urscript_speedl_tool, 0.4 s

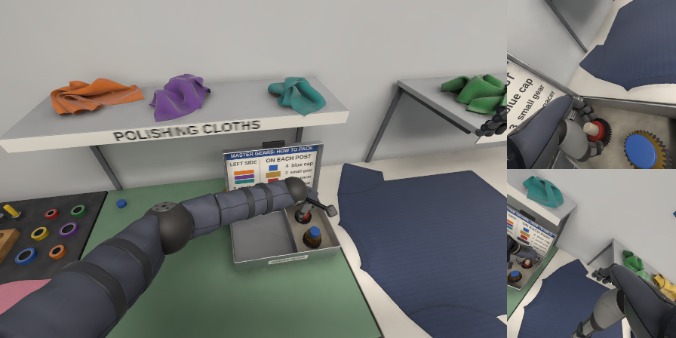R 435 230 295, 0 100 0, 0 0 100, 96, tips 15 -12 123, 21 106 124, 4 106 125, -13 107 122, -28 104 102. L 176 624 454, 0 100 0, -59 0 -81, 41, tips 14 -18 125, 24 -74 126, 7 -74 125, -10 -43 56, -22 -41 51. Head 0 43. Camera 678, 0 68 73, 100 0 0

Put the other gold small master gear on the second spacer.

speedl(in_tool([0.000, 0.000, 0.000, 0.00, 0.00, 0.00]), a=5) # right
rq_move(0) # right
set_thumb([0.000, 0.000, 0.000]) # right
set_index([0.000, 0.000, 0.000]) # right
set_middle([0.000, 0.000, 0.000]) # right
set_ring([0.000, 0.000, 0.000]) # right
set_little([0.000, 0.000, 0.000]) # right
speedl(in_tool([-0.001, 0.001, 0.001, 0.00, 0.00, 0.00]), a=5) # left
rq_move(121) # left
set_thumb([0.000, 0.000, 0.000]) # left
set_index([0.000, 0.000, 0.000]) # left
set_middle([0.000, 0.000, 0.000]) # left
set_ring([0.000, 0.006, 0.014]) # left
set_little([0.004, 0.004, 0.017]) # left
set_head([0.00, 0.00])
